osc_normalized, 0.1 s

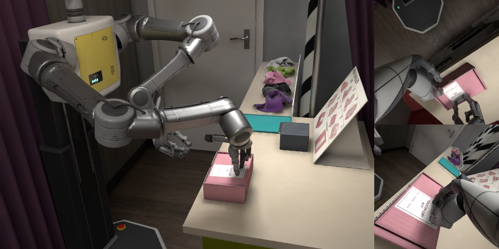R 671 -48 931, 0 2 -100, -14 99 2, 29, tips 15 29 134, 26 74 136, 7 74 135, -11 43 71. L 494 -73 993, 91 13 -40, 40 6 92, 14, tips 16 -35 134, 26 -66 136, 7 -66 135, -11 -44 71. Base. Camera 995 -1055 1581, -41 81 -41, 91 42 -7

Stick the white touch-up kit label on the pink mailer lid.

[0.006, 0.002, -0.001, 0.000, 0.000, 0.000, 0.35, 0.000, 0.000, 0.000, 0.000, 0.000, 0.000, 0.000, 0.000, 0.000, 0.000, 0.000, 0.000, 0.000, 0.000, 0.000, 0.000, 0.000, 0.000, 0.72, 0.000, 0.000, 0.000, 0.000, 0.000, 0.000, 0.000, 0.000, 0.000, 0.000, 0.000, 0.000, 0.000, 0.000, 0.000]
